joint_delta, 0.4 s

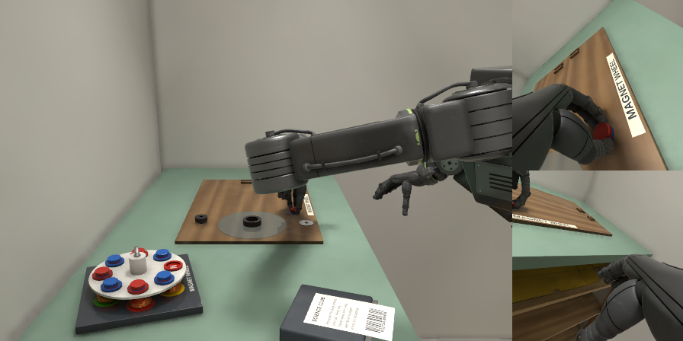R joints -10 12 -7 135 12 -71 23, 431 -147 13, 20 29 -93, 98 -5 20, 81, tips 13 -10 103, 18 89 104, 3 90 105, -11 90 102, -24 88 86. L joints 72 40 -89 101 48 -54 47, 558 96 23, 0 0 -100, -91 42 0, 18, tips 13 -24 104, 20 -54 105, 5 -55 105, -8 -34 53, -17 -33 47. Torso joints 715. Base. Camera -196 848 430, 74 -61 -27, -64 -77 -1

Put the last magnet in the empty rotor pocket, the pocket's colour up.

R500500500501499500500500 L521583523572522460520485t502485495i499509497m499508497r500500497l500500497 B500500500
